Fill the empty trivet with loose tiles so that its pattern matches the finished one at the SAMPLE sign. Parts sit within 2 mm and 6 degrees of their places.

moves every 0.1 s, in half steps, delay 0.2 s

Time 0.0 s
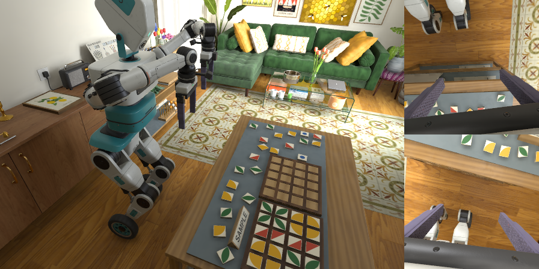C535 R486634467500600500473500404128e434577415 L508627550500600500527500596128e486572621

hold
B503500496
B510500486
B520500472
R502502497 B530499459
L502502497 B538498447
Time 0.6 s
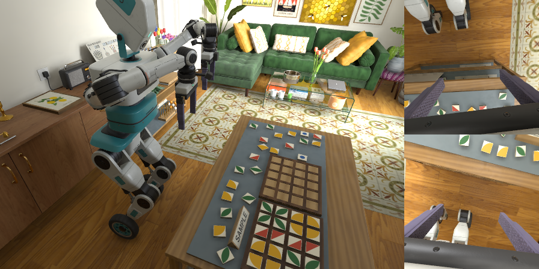C535 R488633461500600500467500406128e433577412 L514627542500600500533500594128e494572616

B545497438
B550497431
L501500498 B552497427
R498500499 L501500498 B553496426
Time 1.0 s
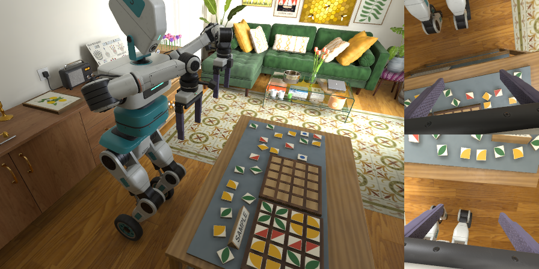C535 R491634441500600500452500412128e427577401 L530627516500600500548500588128e525572590

B551496428
B548497432
R500500500 B543498439
B537498449
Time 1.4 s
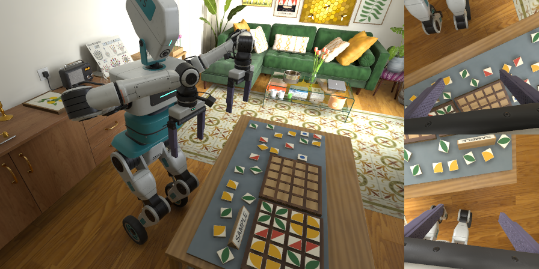C535 R489634414500600500434500425128e418577390 L544627479500600500566500575128e555572552

B528498460
B519499473
R500498504 L498498503 B509500487
R503498504 L502498505
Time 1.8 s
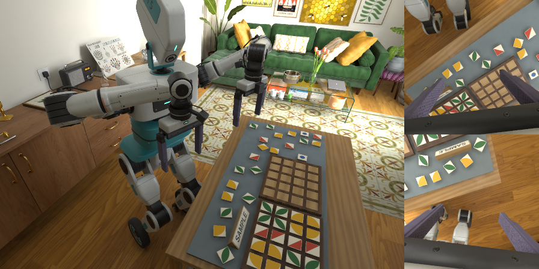C535 R485634399500600500425500434128e412577384 L548627456500600501575499566128e568572528

hold
L499500502
hold
hold
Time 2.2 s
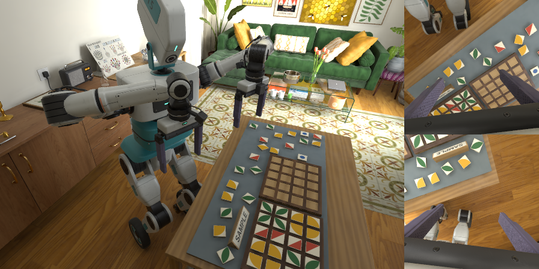C535 R485634399500600500425500434128e412577384 L548627457500600500575500566128e569572528

hold
R493502496500502500500 L499508497500498500460
R484504491500504500500 L497522494500496500460
R462510481500508500500 L492550489500492500460
R440516471500514500500 L489576482500488500460
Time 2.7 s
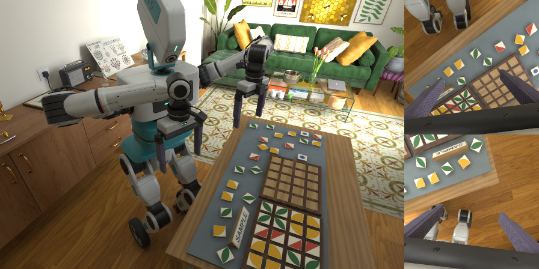C535 R484634398500600500424500435128e411578383 L548628456500600500575500567127e569573527

R424522464500518500500 L486594476500484500460e508522473
R418524459500520500500 L483602472500480500478e507522467
R416524458500520500500 L482606474500480500500e507528463
R415522459501520503500 L483606472497482501500e506534460
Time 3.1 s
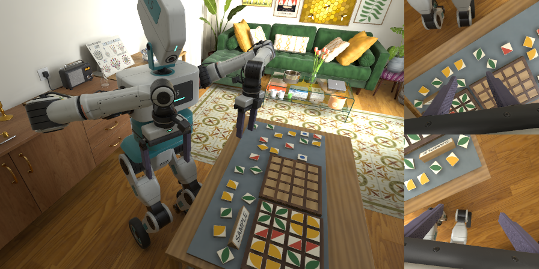C535 R471638392500600500417500444128e394584383 L546646452500600501567499574055e571578521

R415522459501520503500 L483606472497482501500e504536456
R418524459500520500500 L485606473498480499500e501538453
R418524459499520502500 L485606473498480499500e500542452
R420522460499518502500 L485604473499482502500e497542452
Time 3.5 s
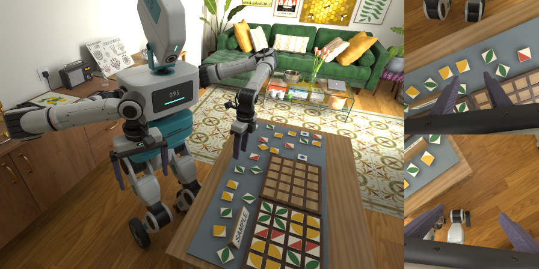C535 R452643382501600500410501457128e376593386 L542669446500600501556499583055e572585511

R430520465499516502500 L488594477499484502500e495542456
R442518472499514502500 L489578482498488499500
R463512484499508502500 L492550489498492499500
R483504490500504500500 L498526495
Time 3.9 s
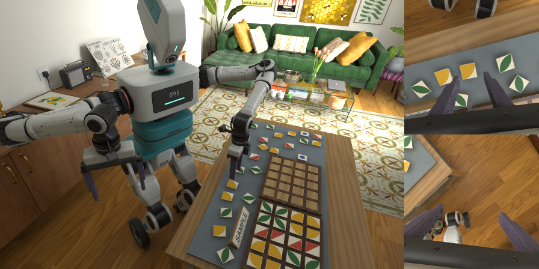C535 R435648374500600500404500471128e365601392 L538693440500600501544499590055e571595501

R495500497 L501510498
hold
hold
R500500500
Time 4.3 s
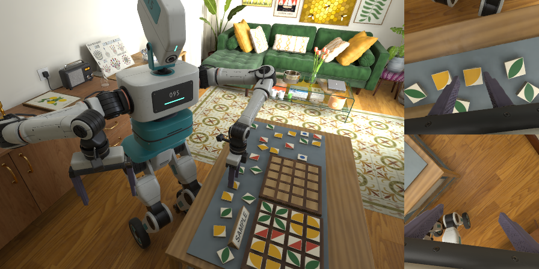C535 R432649373501600500404501472128e363603393 L538696440500600500542500591055e571597499

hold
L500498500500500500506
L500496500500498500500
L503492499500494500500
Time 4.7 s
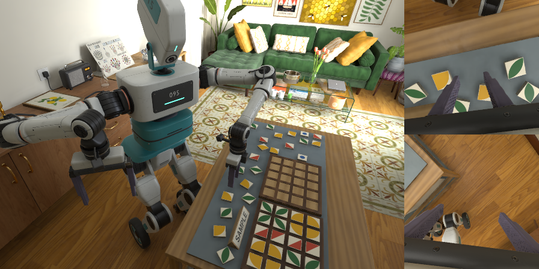C535 R432649373500600500404500472128e363603393 L538696440500600500542500591055e571596499

L509490500500480500500
L515490502500462500493
L524492502500442500500
L530496503500428500500
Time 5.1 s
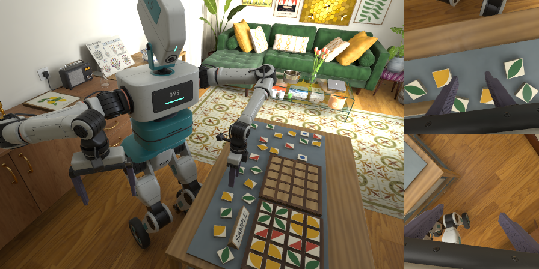C535 R432649373500600500404500472128e363603393 L540694440500600500528500596061e571595501

L533500502500422500500e504490514
L533502502500420500500
L533504502500420500500
L532508504500424500500
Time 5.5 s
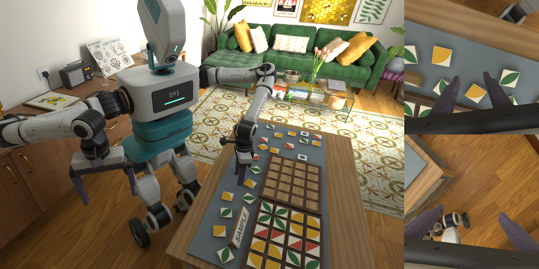C535 R432649373500600500404500472128e363603393 L546694440500600500478500598054e572594503

L528510504500434500500
L521508503500446500500
L513506501500466500500
L507504499500484500500
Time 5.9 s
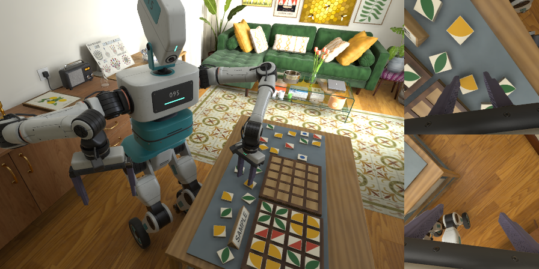C535 R432649373500600500404500472128e363603393 L552695441500600500431500573054e573595505

hold
hold
hold
L504500500
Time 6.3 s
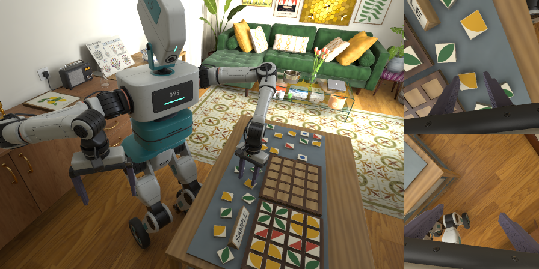C535 R432649373500600500404500472128e363603393 L554696441500600500423500564054e573595506

L509500500
L517500503
L520500505
L516500504
L511500501
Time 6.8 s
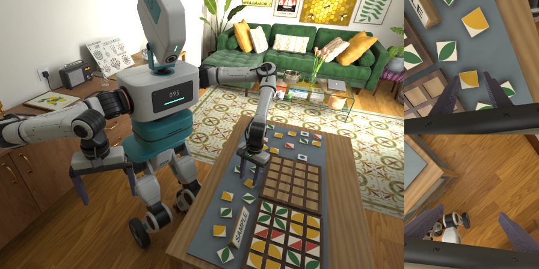C535 R432649373500600500404500472128e363603393 L557696441500600500424500564054e574596507

hold
hold
hold
L500512500
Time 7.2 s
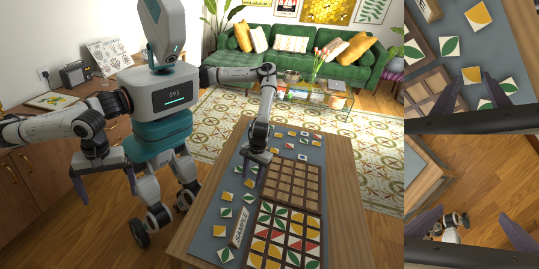C535 R432649373500600500404500472128e363603393 L558696442500600500423500564054e574596508

L502524501500498500500e498504492
L502528501
L500524500498500499486
L499516502
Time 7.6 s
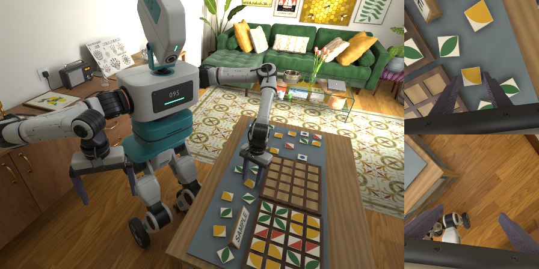C535 R432649373500600500404500472128e363603393 L559699442500600500423500564054e574597506

L500506500500500500500
hold
hold
hold
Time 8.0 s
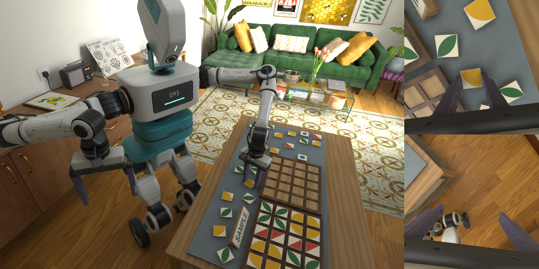C535 R432649373500600500404500472128e363603393 L559702442500600500423500564044e574598506

hold
L500492500
L505480498500498500500
L524464498500494500500
L546458496500490500500
L569466491500484500500
